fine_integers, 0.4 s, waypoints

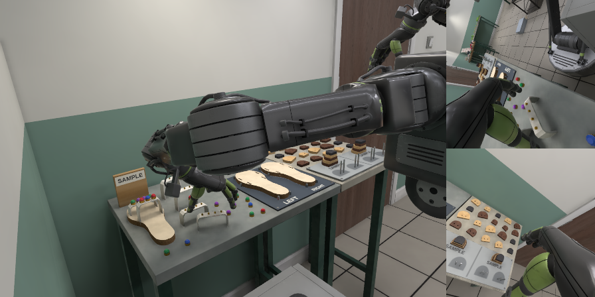R 394 -270 351, 0 0 -100, 100 0 0, 96, tips 15 -12 123, 21 106 124, 4 106 125, -13 107 122, -28 104 102. L 346 450 58, 35 -10 -93, 29 96 0, 96, tips 15 10 124, 24 -103 125, 6 -103 125, -10 -40 66, -21 -39 60. Camera -267 688 424, 86 -40 -30, -44 -90 -7
39385,-27002,35078,22209,22212,19,9600,1495,-1203,12307,2111,10564,12424,395,10633,12532,-1255,10668,12163,-2815,10435,10223,34564,44961,5801,4014,27374,-701,9600,1510,997,12372,2413,-10267,12474,586,-10294,12529,-985,-3993,6565,-2148,-3906,5985

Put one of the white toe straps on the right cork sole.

39385,-27011,35075,22217,22220,21,9600,1492,-1200,12307,2112,10562,12425,393,10631,12533,-1256,10666,12164,-2816,10434,10224,34488,45091,3359,4015,27375,-700,9600,1515,998,12385,2409,-10286,12468,582,-10313,12527,-987,-3995,6580,-2122,-3909,5988
